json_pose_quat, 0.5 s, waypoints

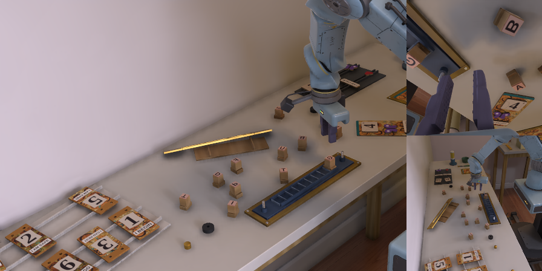R 501 9 66, 0 0 -100, 92 -39 0, 27. Camera -297 951 788, 70 -51 -50, -63 -77 -11
{"arm": {"position": [0.501, 0.009, 0.066], "rotation": [0.001, 0.835, 0.550, -0.002], "gripper": 0.027}}

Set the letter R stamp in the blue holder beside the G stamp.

{"arm": {"position": [0.578, -0.090, 0.061], "rotation": [0.002, 0.977, 0.212, -0.003], "gripper": 0.028}}
